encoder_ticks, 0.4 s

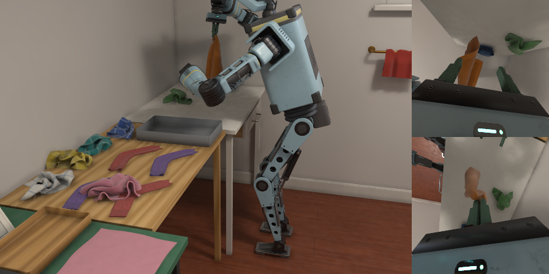R joints 121 47 -67 111 110 -103 133, 418 -185 1195, 7 20 -98, 87 46 16, 4. L joints 68 43 -60 110 103 -48 -47, 441 35 971, 0 -89 -46, 100 0 0, 79. Torso joints 460. Base. Camera -235 2115 1489, 28 -89 -36, -96 -29 -2
3420,2580,1291,3316,3296,872,3556,4,2820,2539,1369,3297,3220,1501,1511,79,460,0,0,2048

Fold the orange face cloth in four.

3473,2565,1235,3331,3279,869,3459,0,2784,2543,1396,3284,3273,1507,1442,73,460,0,0,2048
